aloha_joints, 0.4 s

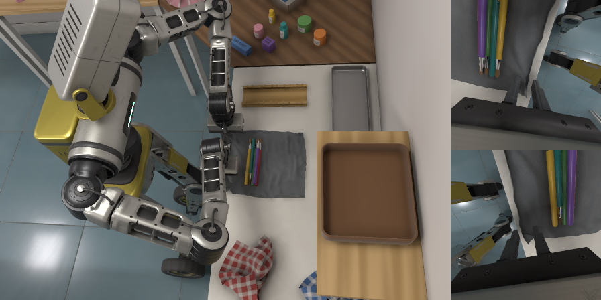R joints 72 16 -108 111 65 -76 11, 288 -9 37, 0 0 -100, 100 0 0, 28. L joints 73 43 -111 125 60 -72 -2, 291 143 37, 0 1 -100, -100 1 0, 25. Torso joints 445. Base. Camera 549 -502 1222, -20 44 -88, 98 10 -17
[1.272, 0.752, -1.931, 2.177, 1.045, -1.262, -0.027, 0.22, 1.256, 0.276, -1.881, 1.942, 1.137, -1.328, 0.200, 0.26, 0.445, 0.000, 0.000, 0.000]

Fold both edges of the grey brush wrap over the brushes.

[1.235, 0.740, -1.942, 2.124, 1.021, -1.225, -0.040, 0.18, 1.222, 0.262, -1.906, 1.896, 1.100, -1.305, 0.191, 0.26, 0.445, 0.000, 0.000, 0.000]
